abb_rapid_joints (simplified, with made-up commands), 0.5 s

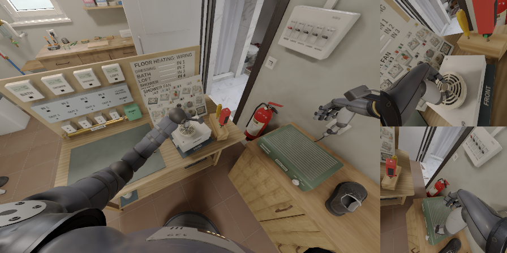R joints 89 88 -75 121 73 -74 43, 472 -401 387, 0 1 -100, 99 -14 0, 61, tips 16 9 124, 21 85 125, 4 85 125, -13 85 122, -27 87 109. L joints 32 14 -36 92 10 -78 32, 601 95 136, 0 0 -100, -100 8 0, 10, tips 14 -29 124, 16 -64 125, 7 -45 63, -11 -43 56, -22 -42 51. Torso joints 809. Base. Head 8 50. Camera 128 10 716, 64 9 -77, 14 -99 0
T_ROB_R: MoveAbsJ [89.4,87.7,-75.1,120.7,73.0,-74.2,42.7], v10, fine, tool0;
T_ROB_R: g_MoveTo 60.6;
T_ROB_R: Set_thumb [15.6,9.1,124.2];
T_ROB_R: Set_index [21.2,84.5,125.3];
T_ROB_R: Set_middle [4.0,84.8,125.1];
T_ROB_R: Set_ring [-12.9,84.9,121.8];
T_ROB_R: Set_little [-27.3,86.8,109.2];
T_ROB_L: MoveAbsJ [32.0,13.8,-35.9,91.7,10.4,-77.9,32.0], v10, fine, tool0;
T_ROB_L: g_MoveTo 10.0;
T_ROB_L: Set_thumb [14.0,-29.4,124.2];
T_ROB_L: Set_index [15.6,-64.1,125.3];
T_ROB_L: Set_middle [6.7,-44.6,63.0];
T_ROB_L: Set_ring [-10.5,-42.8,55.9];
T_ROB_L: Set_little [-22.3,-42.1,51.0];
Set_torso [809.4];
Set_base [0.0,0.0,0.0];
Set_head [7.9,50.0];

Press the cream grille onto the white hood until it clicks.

T_ROB_R: MoveAbsJ [89.4,87.7,-75.2,120.7,73.0,-74.1,42.7], v10, fine, tool0;
T_ROB_R: g_MoveTo 60.8;
T_ROB_R: Set_thumb [15.5,9.0,124.1];
T_ROB_R: Set_ring [-12.9,85.0,121.8];
T_ROB_R: Set_little [-27.1,86.0,109.1];
T_ROB_L: MoveAbsJ [32.2,13.7,-35.9,91.6,10.3,-77.9,32.0], v10, fine, tool0;
T_ROB_L: g_MoveTo 14.4;
T_ROB_L: Set_thumb [14.1,-25.7,124.5];
T_ROB_L: Set_index [15.7,-67.4,125.6];
T_ROB_L: Set_middle [6.7,-44.6,62.9];
T_ROB_L: Set_ring [-10.7,-43.0,55.9];
T_ROB_L: Set_little [-21.9,-42.1,51.0];
Set_base [-0.1,0.1,0.0];
